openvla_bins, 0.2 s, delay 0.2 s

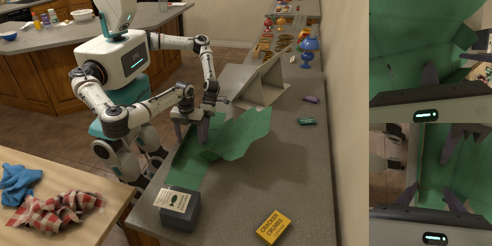R 25 83 1085, 10 81 58, 94 12 -33, 85. L 94 80 1179, -14 99 2, -32 -3 -95, 0. Base. Camera 781, -7 -81 -59

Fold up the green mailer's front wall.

132 131 129 128 128 128 169 128 128 128 128 128 128 0 128 128 128
